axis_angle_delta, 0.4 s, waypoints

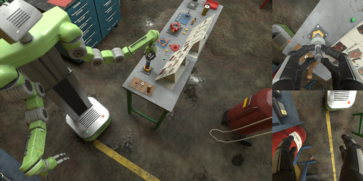R 434 -377 215, 0 0 -100, 0 100 0, 126, tips 18 -74 147, 18 74 147, -18 74 147, -18 -74 147. L 336 681 207, 0 0 -100, 62 79 0, 11, tips 19 14 146, 18 -13 146, -18 -5 143, -18 4 143. Base. Camera 794 -93 1261, -28 37 -88, 76 65 3

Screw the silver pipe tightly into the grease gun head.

right position: 0.0 0.0 0.0; rotation: 0.59 -0.80 -0.12 0.1
left position: -0.5 -0.4 0.0; rotation: 0.00 0.00 -1.00 23.1; gripper: 0.0; thumb: 0.0 -2.3 -1.2; index: -0.1 3.4 -2.0; middle: 0.0 2.5 -1.6; ring: 0.0 -2.5 -1.7
base: 0.0 -0.1 0.0
